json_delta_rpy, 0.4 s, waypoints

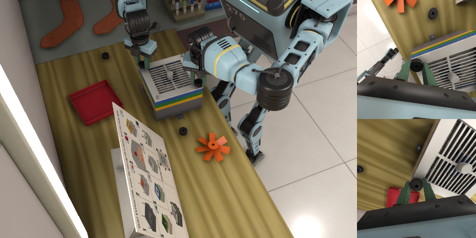R 478 -167 143, 0 1 -100, -32 95 1, 30. L 379 39 143, 0 1 -100, 58 -81 -1, 30. Base. Camera 1068 720 1240, -39 -44 -81, -76 65 0

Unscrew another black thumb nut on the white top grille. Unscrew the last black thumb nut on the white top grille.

{"right": {"position": {"x": 0.9, "y": -0.9, "z": 0.1}, "rotation": {"roll": -0.5, "pitch": -0.2, "yaw": 32.2}, "grip": 0.00}, "left": {"position": {"x": 0.0, "y": 0.2, "z": 0.0}, "rotation": {"roll": -0.7, "pitch": 0.2, "yaw": 31.7}, "grip": 0.00}, "base": {"forward": -0.1, "left": 0.2, "turn_left": 0.0}}
